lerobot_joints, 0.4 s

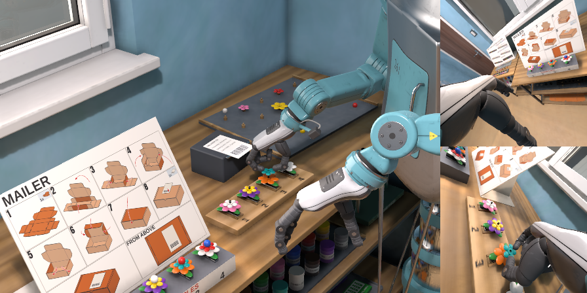R joints -4 28 -26 121 -6 -72 46, 376 -219 56, 0 0 -100, 99 -15 0, 9, tips 18 29 107, 18 63 108, 7 44 65. L joints 39 98 -42 129 68 -47 37, 408 387 293, 0 1 -100, -99 12 0, 96, tips 15 12 123, 21 -106 124, 4 -106 125. Torso joints 332. Base. Camera 654 1257 971, -9 -87 -49, -99 13 -4
{"right_j1.pos": -3.9, "right_j2.pos": 27.6, "right_j3.pos": -25.6, "right_j4.pos": 120.8, "right_j5.pos": -6.2, "right_j6.pos": -71.6, "right_j7.pos": 46.1, "right_grip.pos": 10, "right_thumb_x.pos": 17.7, "right_thumb_y.pos": 29.4, "right_thumb_z.pos": 106.6, "right_index_x.pos": 17.8, "right_index_y.pos": 63.4, "right_index_z.pos": 108.1, "right_middle_x.pos": 6.5, "right_middle_y.pos": 44.3, "right_middle_z.pos": 65.0, "left_j1.pos": 39.2, "left_j2.pos": 98.1, "left_j3.pos": -42.2, "left_j4.pos": 128.8, "left_j5.pos": 67.6, "left_j6.pos": -47.2, "left_j7.pos": 37.5, "left_grip.pos": 100, "left_thumb_x.pos": 15.2, "left_thumb_y.pos": 12.0, "left_thumb_z.pos": 123.1, "left_index_x.pos": 21.2, "left_index_y.pos": -105.7, "left_index_z.pos": 124.2, "left_middle_x.pos": 4.1, "left_middle_y.pos": -106.2, "left_middle_z.pos": 125.3, "t1.pos": 332.1, "forward.pos": 0.0, "left.pos": 0.0, "turn_left.pos": 0.0}

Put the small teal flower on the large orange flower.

{"right_j1.pos": -4.2, "right_j2.pos": 27.3, "right_j3.pos": -25.8, "right_j4.pos": 119.1, "right_j5.pos": -6.8, "right_j6.pos": -69.8, "right_j7.pos": 46.4, "right_grip.pos": 0, "right_thumb_x.pos": 17.6, "right_thumb_y.pos": 31.3, "right_thumb_z.pos": 105.1, "right_index_x.pos": 18.6, "right_index_y.pos": 58.6, "right_index_z.pos": 106.1, "right_middle_x.pos": 6.5, "right_middle_y.pos": 44.3, "right_middle_z.pos": 64.9, "left_j1.pos": 39.2, "left_j2.pos": 98.1, "left_j3.pos": -42.2, "left_j4.pos": 128.8, "left_j5.pos": 67.6, "left_j6.pos": -47.2, "left_j7.pos": 37.5, "left_grip.pos": 100, "left_thumb_x.pos": 15.2, "left_thumb_y.pos": 12.0, "left_thumb_z.pos": 123.1, "left_index_x.pos": 21.2, "left_index_y.pos": -105.7, "left_index_z.pos": 124.2, "left_middle_x.pos": 4.1, "left_middle_y.pos": -106.2, "left_middle_z.pos": 125.3, "t1.pos": 332.1, "forward.pos": 0.1, "left.pos": 0.1, "turn_left.pos": 0.0}
